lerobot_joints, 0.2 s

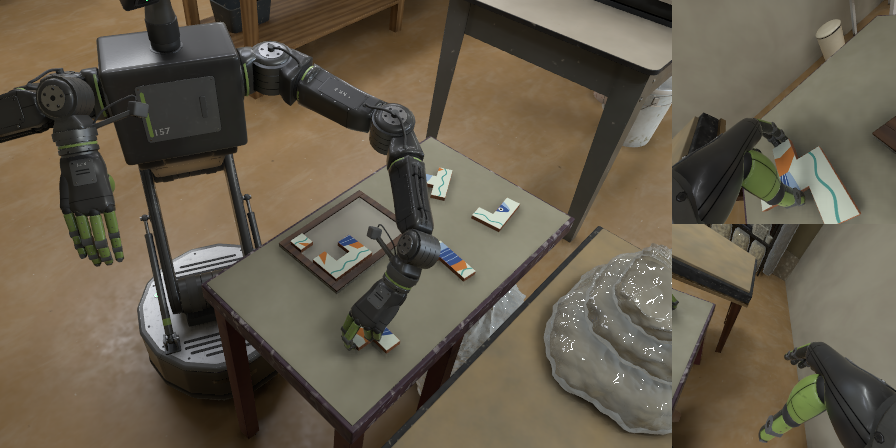R joints 112 47 -79 117 -99 94 -111, 448 -156 315, 0 0 -100, 100 0 0, 96, tips 15 -12 123, 21 106 124, 4 106 125, -13 107 122, -28 104 102. L joints 80 43 -94 58 124 -58 -68, 587 264 23, 0 0 -100, -36 93 1, 73, tips 15 0 125, 24 -87 126, 7 -88 125, -10 -40 59, -21 -40 54. Torso joints 334. Base. Camera 1179 -30 1006, -66 24 -71, 32 95 3
{"right_j1.pos": 112.1, "right_j2.pos": 46.8, "right_j3.pos": -79.3, "right_j4.pos": 116.8, "right_j5.pos": -99.2, "right_j6.pos": 94.4, "right_j7.pos": -111.2, "right_grip.pos": 100, "right_thumb_x.pos": 15.0, "right_thumb_y.pos": -12.0, "right_thumb_z.pos": 123.1, "right_index_x.pos": 21.1, "right_index_y.pos": 105.7, "right_index_z.pos": 124.2, "right_middle_x.pos": 3.9, "right_middle_y.pos": 106.3, "right_middle_z.pos": 125.3, "right_ring_x.pos": -12.5, "right_ring_y.pos": 106.7, "right_ring_z.pos": 121.6, "right_little_x.pos": -28.1, "right_little_y.pos": 104.4, "right_little_z.pos": 102.2, "left_j1.pos": 80.1, "left_j2.pos": 43.1, "left_j3.pos": -94.4, "left_j4.pos": 58.0, "left_j5.pos": 124.3, "left_j6.pos": -58.2, "left_j7.pos": -67.7, "left_grip.pos": 76, "left_thumb_x.pos": 14.8, "left_thumb_y.pos": 0.0, "left_thumb_z.pos": 125.1, "left_index_x.pos": 24.0, "left_index_y.pos": -87.4, "left_index_z.pos": 125.6, "left_middle_x.pos": 6.7, "left_middle_y.pos": -87.7, "left_middle_z.pos": 124.9, "left_ring_x.pos": -9.6, "left_ring_y.pos": -40.0, "left_ring_z.pos": 59.4, "left_little_x.pos": -21.3, "left_little_y.pos": -40.3, "left_little_z.pos": 54.1, "t1.pos": 334.3, "forward.pos": 0.0, "left.pos": 0.0, "turn_left.pos": 0.0}

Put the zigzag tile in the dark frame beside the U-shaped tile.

{"right_j1.pos": 112.1, "right_j2.pos": 46.8, "right_j3.pos": -79.3, "right_j4.pos": 116.9, "right_j5.pos": -99.2, "right_j6.pos": 94.4, "right_j7.pos": -111.2, "right_grip.pos": 100, "right_thumb_x.pos": 14.9, "right_thumb_y.pos": -11.9, "right_thumb_z.pos": 123.1, "right_index_x.pos": 21.1, "right_index_y.pos": 105.6, "right_index_z.pos": 124.2, "right_middle_x.pos": 3.9, "right_middle_y.pos": 106.2, "right_middle_z.pos": 125.3, "right_ring_x.pos": -12.6, "right_ring_y.pos": 106.7, "right_ring_z.pos": 121.6, "right_little_x.pos": -28.2, "right_little_y.pos": 104.3, "right_little_z.pos": 102.2, "left_j1.pos": 82.5, "left_j2.pos": 46.1, "left_j3.pos": -94.4, "left_j4.pos": 63.6, "left_j5.pos": 122.8, "left_j6.pos": -58.7, "left_j7.pos": -63.9, "left_grip.pos": 60, "left_thumb_x.pos": 16.0, "left_thumb_y.pos": -30.8, "left_thumb_z.pos": 124.0, "left_index_x.pos": 22.7, "left_index_y.pos": -70.7, "left_index_z.pos": 124.7, "left_middle_x.pos": 6.3, "left_middle_y.pos": -73.0, "left_middle_z.pos": 122.9, "left_ring_x.pos": -9.7, "left_ring_y.pos": -41.0, "left_ring_z.pos": 57.1, "left_little_x.pos": -21.2, "left_little_y.pos": -40.8, "left_little_z.pos": 52.5, "t1.pos": 334.4, "forward.pos": 0.1, "left.pos": -0.2, "turn_left.pos": 0.0}
